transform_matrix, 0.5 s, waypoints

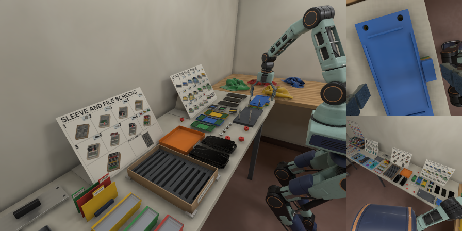R 399 -274 871, 1 0 -100, -100 2 -1, 126. Base. Camera 159 1088 1360, 55 -71 -44, -80 -59 -5
matrix: -0.017 -1.000 0.010 0.399 -1.000 0.017 0.000 -0.274 0.000 -0.010 -1.000 0.871; gripper: 0.126
base: 0.000 0.000 0.000

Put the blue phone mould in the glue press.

matrix: -0.014 -1.000 0.011 0.399 -1.000 0.014 -0.001 -0.274 0.000 -0.011 -1.000 0.854
